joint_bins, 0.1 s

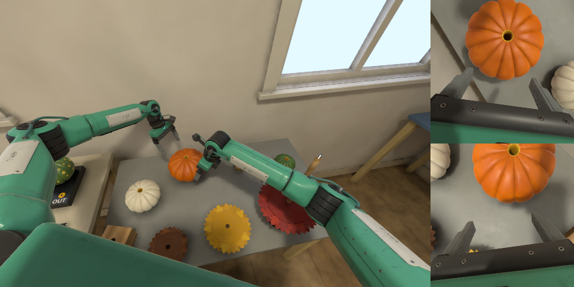R joints 55 0 -75 77 -125 75 -5, 559 183 156, 7 33 -94, 97 -26 -1, 99. L joints 69 50 -86 68 -76 73 -92, 652 381 158, -9 -34 -93, -97 24 0, 99. Torso joints 719. Base. Camera 134 23 791, 67 17 -72, 24 -97 0

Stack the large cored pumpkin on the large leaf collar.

128 125 129 118 129 123 123 229 126 127 129 122 129 128 120 230 128 128 128 128
